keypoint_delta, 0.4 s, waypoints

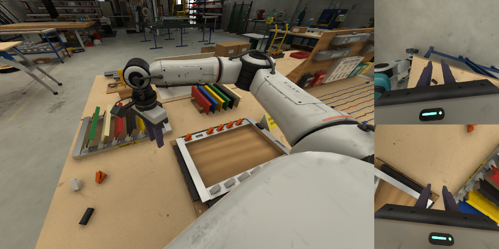R -119 378 313, 1 100 0, -74 1 67, 38. L -470 319 -16, 0 100 0, -74 0 68, 29. Base. Head -34 43. Camera 487, 0 68 73, 100 0 0

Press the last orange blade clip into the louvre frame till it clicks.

R352501429509500514489500484 L500500500500500500500500500 B500500500 E501500
